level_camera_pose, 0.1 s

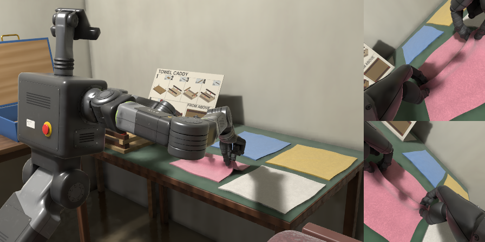R 153 548 1291, -1 100 0, 54 1 84, 2, tips 16 41 123, 23 59 125, 8 58 124, -10 43 56, -22 42 51. L 15 573 1419, 0 100 0, -79 0 -61, 3, tips 16 -40 122, 23 -58 125, 6 -57 124, -10 -43 57, -22 -41 51. Base. Camera 1349, -1 29 96, 100 3 0
R538637573499600500554501584002t500500500i500500500m500500500r500500500l500500500 L504643605500600500421500439003t500500500i500500500m500500500r500500500l500500500 B500500500

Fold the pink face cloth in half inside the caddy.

R538637573499600500554501584000t502523489i498485494m498488494l501499500 L503644605500600500421500439000t503477489i498513495m499512494l500499500
